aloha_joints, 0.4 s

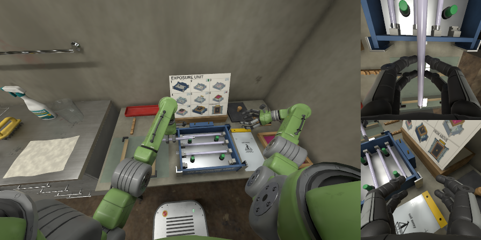R joints 48 35 35 22 97 -132 38, 565 -456 170, 38 66 -64, 86 -50 0, 62, tips 18 -39 146, 18 39 147, -18 39 147, -18 -39 147. L joints -23 -6 86 23 56 -140 77, 479 20 142, -11 1 -99, -99 -1 11, 10, tips 19 13 146, 18 -13 145, -18 -13 146, -18 14 145. Torso joints 755. Base. Camera 110 -8 776, 63 -5 -78, -8 -100 0
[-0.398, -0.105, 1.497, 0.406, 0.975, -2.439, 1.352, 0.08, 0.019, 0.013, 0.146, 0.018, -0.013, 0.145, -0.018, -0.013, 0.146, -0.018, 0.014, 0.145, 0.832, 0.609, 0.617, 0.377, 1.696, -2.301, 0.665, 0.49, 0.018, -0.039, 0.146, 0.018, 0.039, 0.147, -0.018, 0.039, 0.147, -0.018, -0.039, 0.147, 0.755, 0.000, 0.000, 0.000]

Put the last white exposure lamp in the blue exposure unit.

[-0.582, 0.048, 1.430, 0.243, 1.102, -2.477, 1.587, 0.00, 0.019, 0.002, 0.141, 0.018, 0.004, 0.138, -0.018, 0.005, 0.138, -0.018, -0.003, 0.138, 0.832, 0.606, 0.631, 0.374, 1.704, -2.309, 0.677, 0.49, 0.018, -0.038, 0.146, 0.018, 0.039, 0.146, -0.018, 0.039, 0.147, -0.018, -0.039, 0.147, 0.751, 0.000, 0.000, 0.000]
